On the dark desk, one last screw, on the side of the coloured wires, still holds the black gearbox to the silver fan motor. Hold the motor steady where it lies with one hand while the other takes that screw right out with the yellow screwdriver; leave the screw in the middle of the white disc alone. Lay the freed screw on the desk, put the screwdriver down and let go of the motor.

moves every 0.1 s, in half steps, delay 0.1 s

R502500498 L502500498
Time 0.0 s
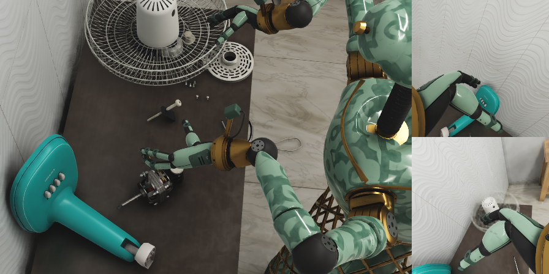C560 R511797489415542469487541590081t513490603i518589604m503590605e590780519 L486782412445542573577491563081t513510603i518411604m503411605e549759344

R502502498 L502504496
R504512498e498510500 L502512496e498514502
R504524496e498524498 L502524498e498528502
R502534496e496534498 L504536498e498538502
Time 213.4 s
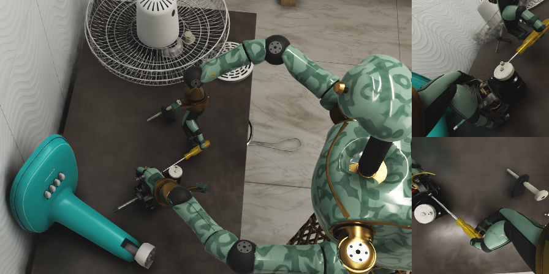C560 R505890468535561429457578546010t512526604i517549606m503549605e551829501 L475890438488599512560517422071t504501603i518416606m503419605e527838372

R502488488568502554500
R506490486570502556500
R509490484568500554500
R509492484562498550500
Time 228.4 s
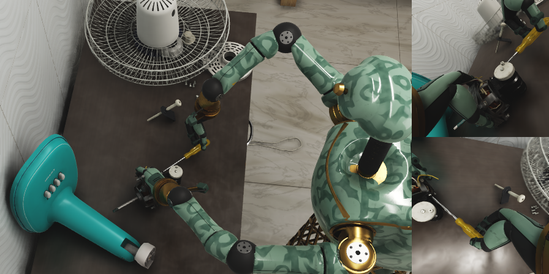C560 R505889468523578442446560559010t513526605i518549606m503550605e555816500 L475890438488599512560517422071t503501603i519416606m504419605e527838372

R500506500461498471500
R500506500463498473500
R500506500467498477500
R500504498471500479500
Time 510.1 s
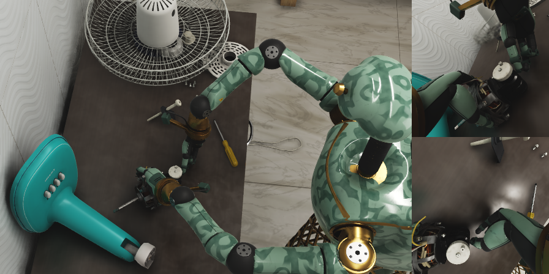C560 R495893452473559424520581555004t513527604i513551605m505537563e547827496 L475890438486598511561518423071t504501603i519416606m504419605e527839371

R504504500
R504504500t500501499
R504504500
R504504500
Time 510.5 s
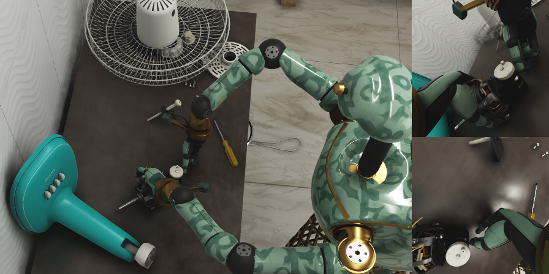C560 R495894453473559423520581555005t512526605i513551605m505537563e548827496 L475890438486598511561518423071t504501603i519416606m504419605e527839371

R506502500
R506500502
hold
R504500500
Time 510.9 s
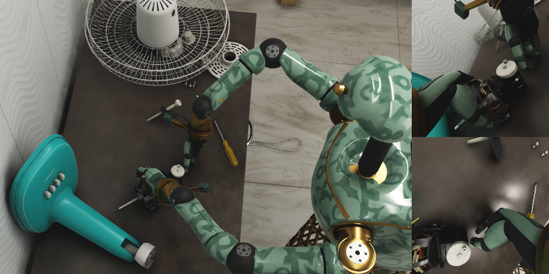C560 R496895453473559424520581555004t512528604i513551605m505537563e548827497 L475890438486598511561518423071t504501603i519416606m504419605e527839371

hold
hold
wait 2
R500500496
R498500496
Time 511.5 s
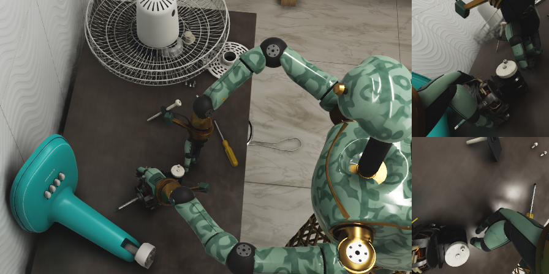C560 R496895453473559424520581555004t512528604i513551605m505537563e548827497 L475890438486598511561518423071t504501603i519416606m504419605e527839371

R498500496
R498500496
R498500496
hold
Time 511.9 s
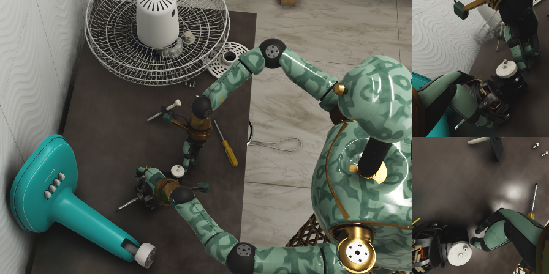C560 R496895453473559424520581555004t512528604i513551605m505537563e548827497 L475890438486598511561518423071t504501603i519416606m504419605e527839371

R500498496
hold
R500496498
R500496498
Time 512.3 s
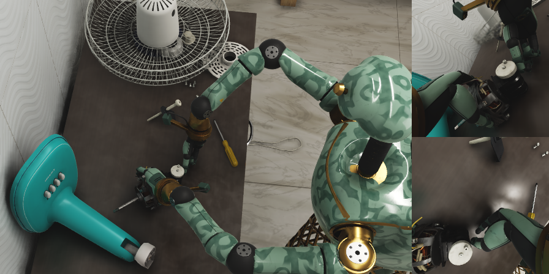C560 R495894453473559424520581555004t512528604i513551605m505537563e548827496 L475890438486598511561518423071t504501603i519416606m504419605e527839371

R498496496
hold
R500498496
R500496498
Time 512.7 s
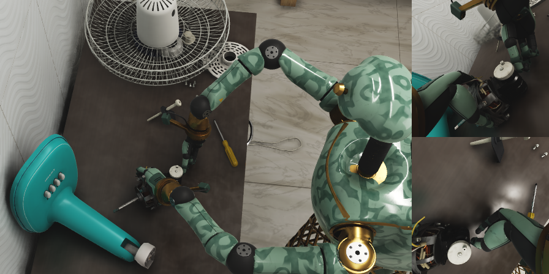C560 R495893452473559424520581555003t512528604i513551605m505537563e547827496 L475890438486598511561518423071t504501603i519416606m504419605e527839371

R500496498t501499501
hold
R500498496
hold
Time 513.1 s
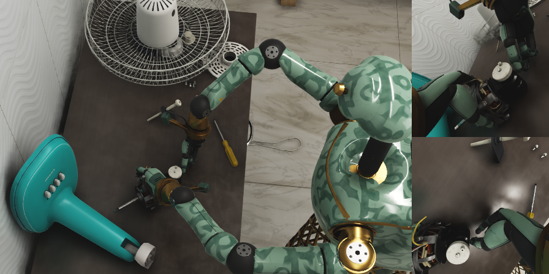C560 R495893452473559424520581555004t513528605i513551605m505537563e547826496 L475890438486598511561518423071t504501603i519416606m504419605e527839371

R500498496
R500498496
hold
hold
hold
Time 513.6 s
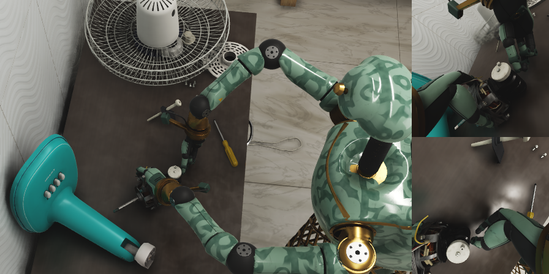C560 R494892452473559424520581555003t513529605i513551605m505537563e547826495 L475890438486598511561518423071t503501603i519416606m504419605e527839371

Rt501497500
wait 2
Rt500497500
Rt500497500
hold
Rt501497501
R500498498
R498498496
Rt501497501
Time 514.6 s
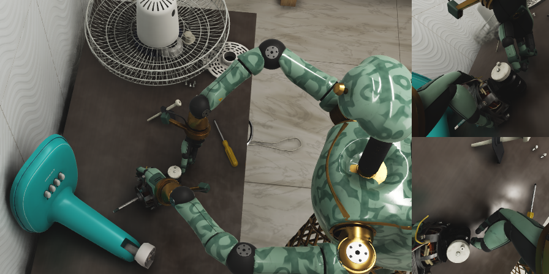C560 R494892452473559424520581555003t512528604i513551605m505537563e547826495 L475890438486598511561518423071t503501603i519416606m504419605e527839371

Rt501496501
hold
Rt502495501
R502502498t502495502
hold
R502500498t502495502
R502500498t502495501
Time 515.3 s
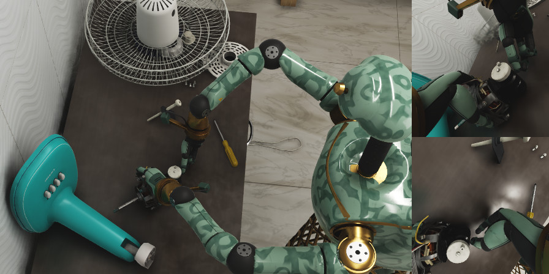C560 R494892452473559424520581555004t512528605i513551605m505537563e547826495 L475890438486598511561518423071t503501603i519416606m504419605e527839371

R502500500
R504500500
R504500500
R504500502
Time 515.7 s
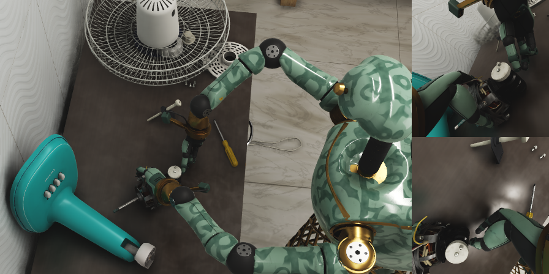C560 R495892452473559424520581555006t513525605i513551605m505537563e548826496 L475890437486598511561518423071t503501603i519416606m504419605e527839371

R506500502t500500499
Rt499503499
R502500500
Rt499503500
hold
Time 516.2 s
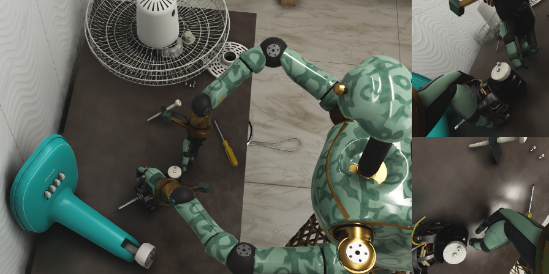C560 R495892453473559424520581555005t513526605i513551605m505537563e548826497 L475890437486598511561518423071t503501603i519416606m504419605e527839371

hold
hold
R510490510
R517480523
R521476529
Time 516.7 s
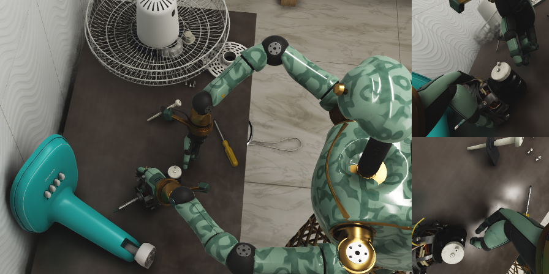C560 R497891455473559424520581555004t513527605i513551605m505537563e549825498 L475890437486598511561518423071t504501603i519416606m504419605e527839371

R519478525e521484517
R514486514
hold
hold
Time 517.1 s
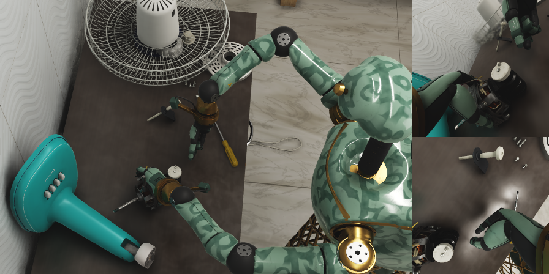C560 R500887460473559424520581555004t513527605i513551605m505537563e554822502 L475890438486598511561518423071t503501603i519416606m504419605e527839371

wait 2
R500500498
R494500500502498506500
R482498503503494516500
R464494509507490530500
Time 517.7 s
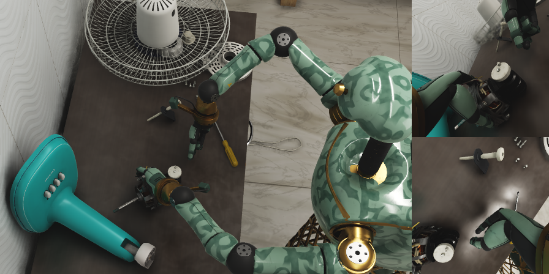C560 R499887460473559424519581555004t513527605i513551605m505537563e554822502 L475890438486598511561518423071t503501603i519416606m504419605e527839371

R448488512511484544500
R434478512514476558500
R428466508518466571500
R430452502521456579500
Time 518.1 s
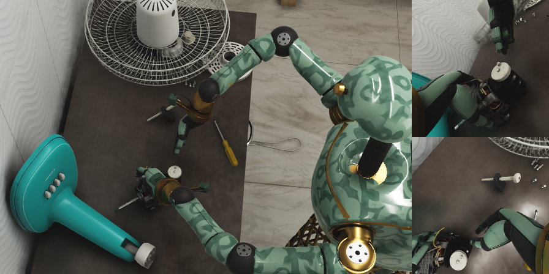C560 R487884462464554424485577562004t513527605i513551605m505537563e554823502 L475890438486598511561518423071t503501603i519416606m504419605e527839371

R440444494525452583500
R456448489525450581500
R476462487524448571500
R498488492522450557500
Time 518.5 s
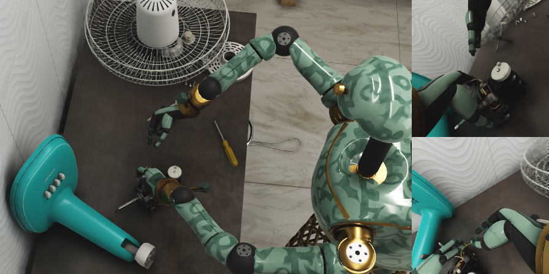C560 R474873461463546419427539556004t513527605i513551605m505537563e555824504 L475890438486598511561518423071t503501603i519416606m504419605e527839371

R518512495521450541500e500522506
R536532493521448527500e496520502
R552548494522448513500e496516500
R560552498522450505500e498512500
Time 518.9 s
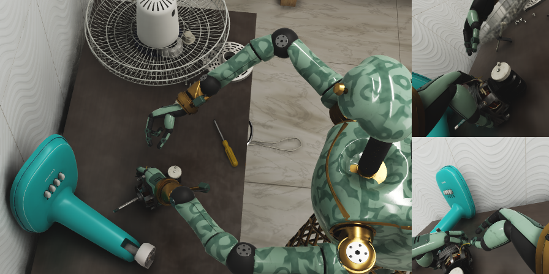C560 R478874460481549415403504525004t513527605i513551605m505537563e555828505 L475890438486598511561518423071t503501603i519416606m504419605e527839371

R562552502520454499500e498512500
R558548506516462493500e496510498
R550540508514470490500e496508498
R534526507510480494500
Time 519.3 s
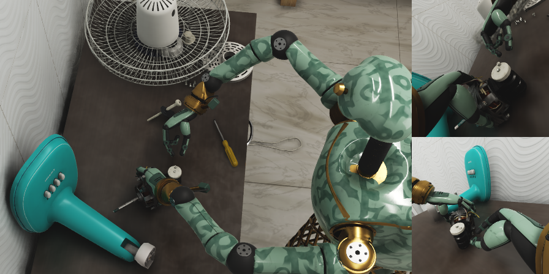C560 R491886461509561421400503491004t513527605i513551605m505537563e556831506 L475890438486598511561518423071t503501603i519416606m504419605e527839371

R518514503504490496500
hold
hold
hold
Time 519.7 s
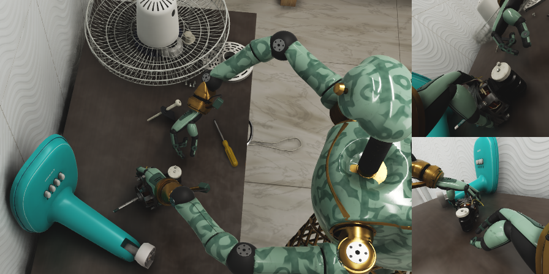C560 R496890462519564425402507482004t513527605i513551605m505537563e556831506 L475890438486598511561518423071t503501603i519416606m504419605e527839371

hold
hold
R500498498
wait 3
Rt500497500i500505501
Rt500486502i499516502
Rt500476502i499523502
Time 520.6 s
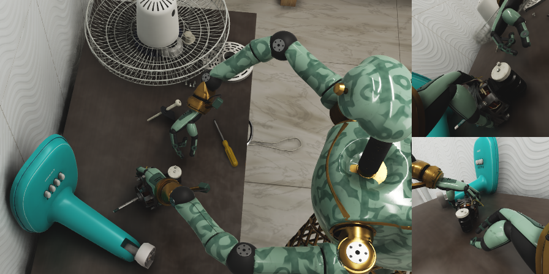C560 R496889462518564425402507482007t513526605i513554606m505537563e555831506 L475890438486598511561518423071t503501603i519416606m504419605e527839371

Rt500468498i500530498
Rt500475497
Rt500484497i501514497
Ri500507498
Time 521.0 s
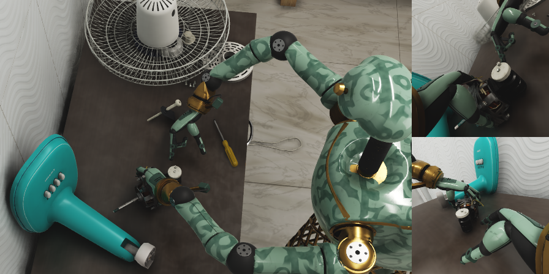C560 R496889462518564425402507482054t513494605i513583606m505537563e555831506 L475890438486598511561518423071t503501603i519416606m504419605e527839371

hold
hold
R496506488
R493514478
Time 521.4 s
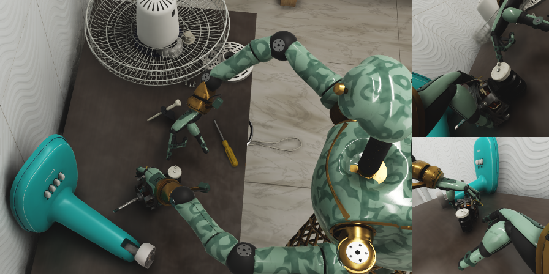C560 R496890462518564425402507482061t513490603i513589604m505537563e555831506 L475890438486598511561518423071t503501603i519416606m504419605e527839371

R487518470
R483520465
R485518465
R489514470
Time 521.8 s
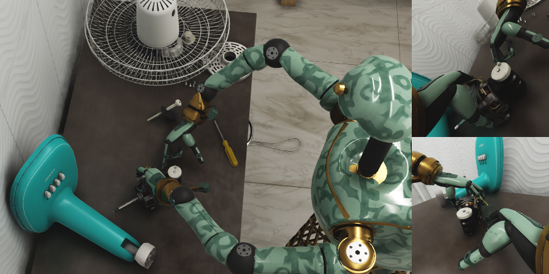C560 R493894456519564425402507482061t513489603i513589604m505537563e552834502 L475890438486598511561518423071t503501603i519416606m504419605e527839371

R495510476
R498506486
R500502492
hold
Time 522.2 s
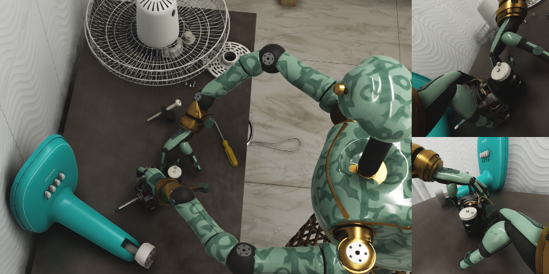C560 R491896452518564425402507482061t513489603i513589604m505537563e549836500 L475890438486598511561518423071t503501603i519416606m504419605e527839371

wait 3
R498502494i501501500
R496504490
R498506490i501503499
R500508490
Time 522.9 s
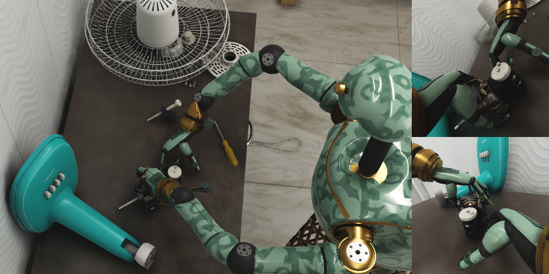C560 R491896451518564425402506482059t513490603i512586605m505537563e549837499 L475890438486598511561517423071t503501603i519416606m504419605e527839371

R500508490i502505498
R500506494
hold
R502502494i502506498
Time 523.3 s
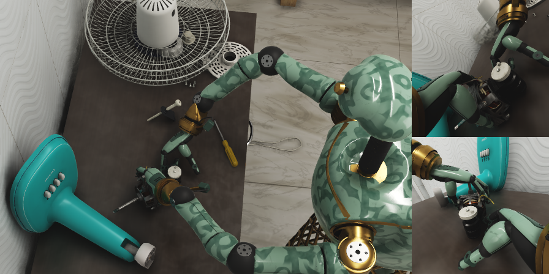C560 R491897451518564425402507482059t513490603i512586605m505537563e548838499 L475890437486598511561518423071t503501603i519416606m504419605e527839371

Ri502507498
Ri502507497
Ri502508497
hold
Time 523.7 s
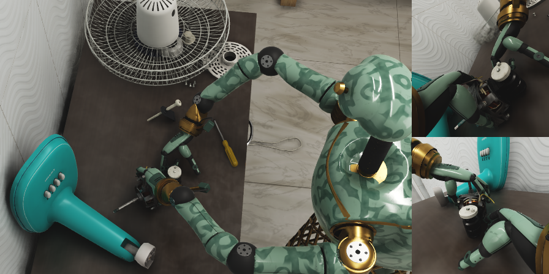C560 R491897450518564425402507482060t513490603i512587604m505537563e548838499 L475890437486598511561518423071t504501603i519416606m504419605e527839371

hold
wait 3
Ri503507497
hold
Ri503508497
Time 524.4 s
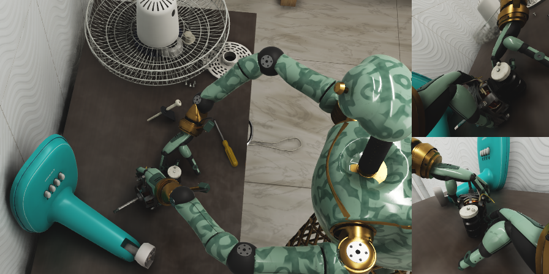C560 R491898450518564425402507482060t513490603i512588604m505537563e548838499 L475890437486598511561518423071t504501604i519416606m504419605e527839371

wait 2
Ri503506498
Ri503504499
Ri503503499
Ri503501500
Ri503500500
Ri503499501
Ri503498501
Ri502498501
Ri502497501
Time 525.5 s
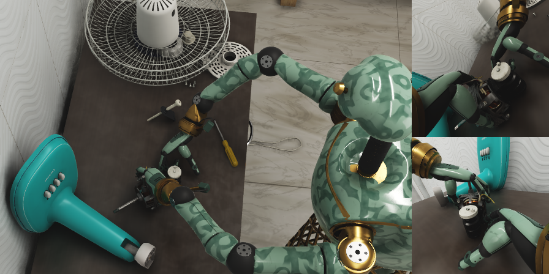C560 R491898450518564425402507482059t513490603i513585604m505537563e548838499 L475890437486598511561517423071t504501604i519416606m504419605e527839371

Ri502496501
Ri502496501
Ri502495501
Ri502494502
Ri502494502
Ri502493502
Ri500499501
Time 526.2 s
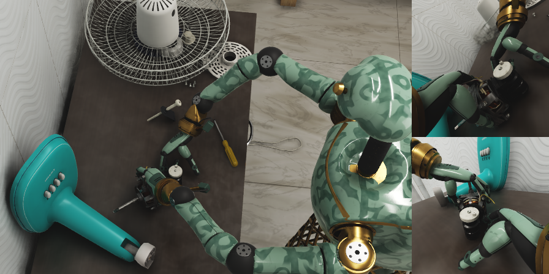C560 R491897450518564425402507482056t513490603i515579606m505537563e548838499 L475890437486598511561518423071t504501604i519416606m504419605e527839371

Ri498508498
Ri498510497
Ri499508497
Ri499508497
Ri499509497
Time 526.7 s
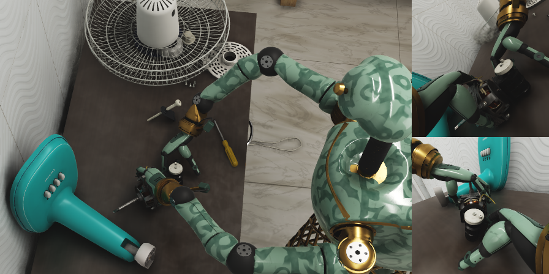C560 R491897450518564425402507482058t513489603i513582606m505537563e548838499 L475890437486598511561518423071t504501604i519416606m504419605e527839371

Ri499510496
Ri500511496
Ri500511496
Ri501509496
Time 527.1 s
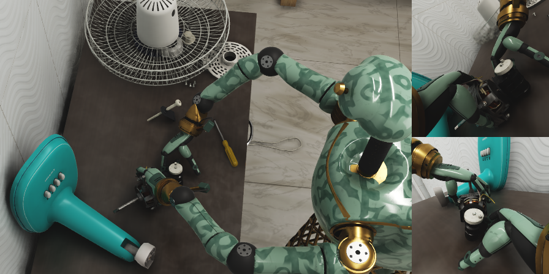C560 R491897450518564425402507482060t513489603i512587604m505537563e548838499 L475890437486598511561518423071t504501604i519416606m504419605e527839371

hold
Ri502503499
R502500500i502502499
Ri502501500
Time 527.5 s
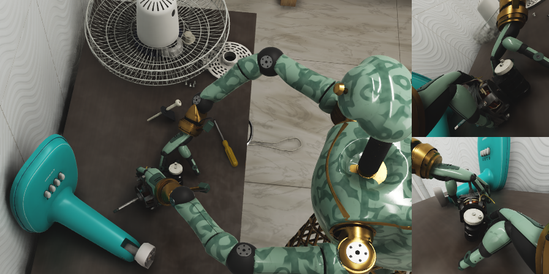C560 R491897450518564425402507482063t513490603i512594602m505537563e548838499 L475890437486598511561518423071t504501603i519416606m504419605e527839371

R502502498i501499501
Ri501498501
Ri501497501
Ri501496502
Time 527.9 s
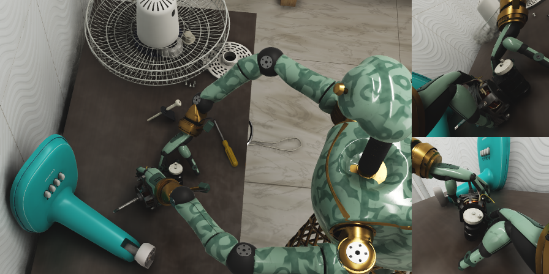C560 R491898450518564425402507482063t513490603i513593602m505537563e548838499 L475890437486598511561518423071t504501603i519416606m504419605e527839371

Ri501496502
Ri501496502
Ri501495502
hold
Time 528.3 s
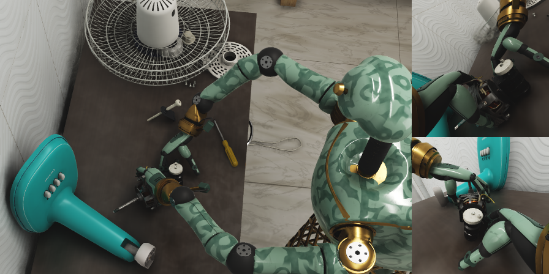C560 R491898450518564425402507482062t513490603i513591603m505537563e548838499 L475890437486598511561518423071t504501603i519416606m504419605e527839371

hold
Ri501496501
hold
Ri501497501
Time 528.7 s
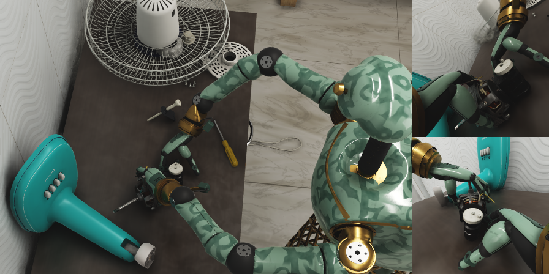C560 R491898450518564425402507482060t513490603i513587604m505537563e548838499 L475890437486598511561518423071t504501603i519416606m504419605e527839371

Ri501498501
hold
R500500498i500502500
Ri500503499
Ri500504498
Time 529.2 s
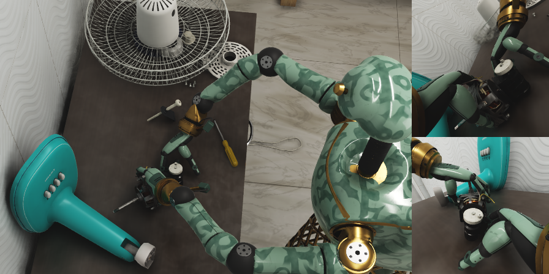C560 R491898450518564425402507482059t513490603i513585605m505537563e548838499 L475890437486598511561518423071t504501603i519416606m504419605e527839371

hold
Ri500506498
hold
Ri501507497
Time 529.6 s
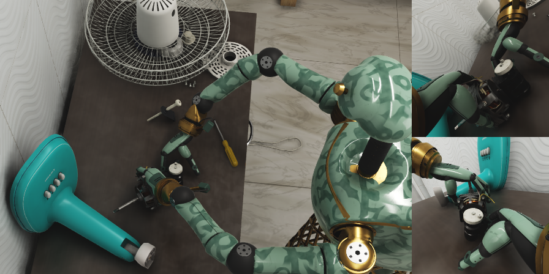C560 R491898450518564425402507482059t513489603i513586605m505537563e548838499 L475890437486598511561518423071t504501603i519416606m504419605e527839371

hold
Ri501504498
Ri501505498
hold
hold
hold
hold
hold
hold
Ri502505498
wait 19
Ri502504498
hold
hold
hold
hold
hold
hold
hold
hold
hold
hold
hold
hold
hold
hold
Ri501505498
hold
hold
hold
R500496502
R498492504i502504498
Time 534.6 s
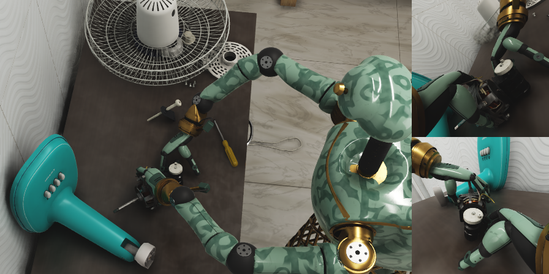C560 R491898450518564425402507482061t513489603i513590604m505537563e548838499 L475890437486598511561518423071t504501603i519416606m504419605e527839371

R496490508
R496490510
R498492512i499500500
R500492510i499499500
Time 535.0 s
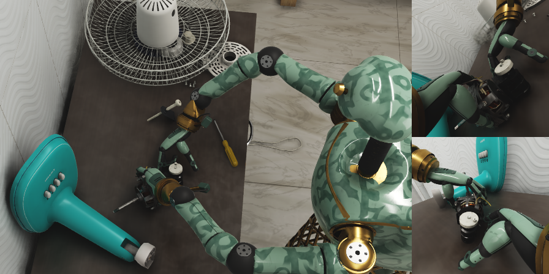C560 R489896453518564425402507482061t513489603i514590604m505537563e548837499 L475890437486598511561518423071t504501603i519416606m504419605e527839371

R500496506i499499500
hold
hold
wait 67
R500490508
